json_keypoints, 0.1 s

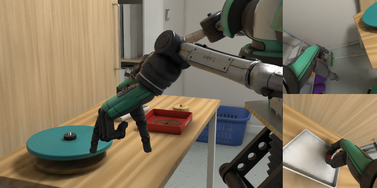R 405 -710 827, -2 0 -100, 78 -63 -2, 11, tips 16 33 124, 23 57 124, 6 61 126, -10 40 63, -21 39 57. L 423 198 1001, 1 0 -100, -100 0 -1, 64, tips 16 7 124, 16 -100 125, 6 -44 74, -10 -40 66, -21 -39 60. Base. Camera 416 922 1292, -5 -97 -25, -100 5 -1
{"right": {"points": [407.3, -710.7, 947.4, 392.7, -700.6, 827.7, 417.0, -720.2, 827.1], "thumb": [16.0, 33.1, 124.3], "index": [23.3, 57.5, 124.4], "middle": [5.7, 61.2, 125.7], "ring": [-10.1, 40.0, 63.5], "little": [-21.0, 39.1, 57.4]}, "left": {"points": [422.4, 198.3, 1120.6, 381.4, 198.4, 1000.3, 465.5, 198.2, 1001.0], "thumb": [15.6, 7.0, 124.3], "index": [15.5, -100.4, 125.2], "middle": [6.4, -43.9, 73.9], "ring": [-9.5, -40.3, 66.0], "little": [-21.3, -39.1, 59.6]}, "base": [0.0, 0.0, 0.000]}

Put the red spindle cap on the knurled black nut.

{"right": {"points": [408.3, -710.1, 991.0, 397.7, -704.0, 871.2, 413.8, -715.8, 870.9], "thumb": [16.0, 42.1, 121.3], "index": [23.3, 55.5, 123.4], "middle": [5.7, 54.2, 122.7], "ring": [-10.1, 40.0, 60.5], "little": [-20.1, 39.1, 55.2]}, "left": {"points": [422.1, 198.8, 1120.8, 381.1, 198.8, 1000.4, 465.3, 198.7, 1001.1], "thumb": [15.4, 7.2, 124.1], "middle": [6.4, -43.9, 74.0], "ring": [-9.5, -40.2, 66.1], "little": [-21.1, -39.1, 59.7]}, "base": [-0.1, 0.0, 0.000]}
